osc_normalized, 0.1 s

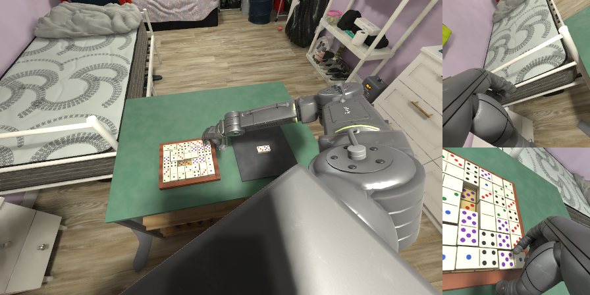R 476 -241 796, 0 -3 -100, 87 49 -2, 26, tips 12 11 105, 12 64 105, 5 36 62, -8 34 56, -18 33 50. L 433 364 1135, 0 0 -100, -100 0 0, 81, tips 13 10 103, 18 -89 104, 3 -90 105, -11 -90 102, -24 -88 86. Base. Head -35 57. Camera 110 -40 1416, 45 -31 -84, -57 -82 0

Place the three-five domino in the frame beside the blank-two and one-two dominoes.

[-0.082, -0.136, -0.007, -0.057, -0.023, -0.157, 0.44, -0.004, 0.015, -0.001, 0.000, 0.000, 0.000, 0.000, 0.000, 0.000, 0.000, 0.000, 0.000, 0.000, 0.000, 0.000, 0.000, 0.000, 0.000, 0.000, 0.000, 0.000, -1.00, 0.000, 0.000, 0.000, 0.000, 0.000, 0.000, 0.000, 0.000, 0.000, 0.000, 0.000, 0.000, 0.000, 0.000, 0.000, 0.000, 0.000, 0.000, 0.000, 0.000]
